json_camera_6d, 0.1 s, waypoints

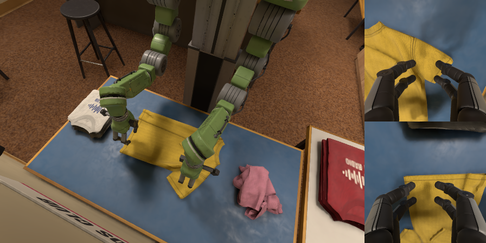R -236 57 793, -6 53 85, 34 -79 52, 39, tips 19 -28 146, 18 28 147, -18 28 146, -18 -28 147. L 31 207 719, -5 54 84, -40 76 -51, 40, tips 18 28 147, 18 -27 147, -18 -28 147, -18 28 147. Base. Camera 1615, 6 -53 -85
{"right": {"position": [-0.236, 0.057, 0.793], "rotation": [-0.939, -0.320, 0.129, 0.339, -0.786, 0.518], "gripper": 0.039, "thumb": [0.019, -0.028, 0.146], "index": [0.018, 0.028, 0.147], "middle": [-0.018, 0.028, 0.146], "ring": [-0.018, -0.028, 0.147]}, "left": {"position": [0.031, 0.207, 0.719], "rotation": [0.913, 0.368, -0.175, -0.404, 0.760, -0.509], "gripper": 0.040, "thumb": [0.018, 0.028, 0.147], "index": [0.018, -0.027, 0.147], "middle": [-0.018, -0.028, 0.147], "ring": [-0.018, 0.028, 0.147]}, "base": [0.000, 0.000, 0.000]}

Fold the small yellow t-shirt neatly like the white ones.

{"right": {"position": [-0.251, 0.101, 0.807], "rotation": [-0.939, -0.319, 0.128, 0.337, -0.784, 0.521], "gripper": 0.039, "thumb": [0.019, -0.028, 0.146], "index": [0.018, 0.028, 0.147], "middle": [-0.018, 0.027, 0.146], "ring": [-0.018, -0.028, 0.147]}, "left": {"position": [0.007, 0.255, 0.732], "rotation": [0.913, 0.371, -0.171, -0.404, 0.765, -0.502], "gripper": 0.040, "thumb": [0.018, 0.028, 0.147], "index": [0.018, -0.028, 0.147], "middle": [-0.018, -0.028, 0.147], "ring": [-0.018, 0.028, 0.147]}, "base": [0.000, 0.000, 0.000]}
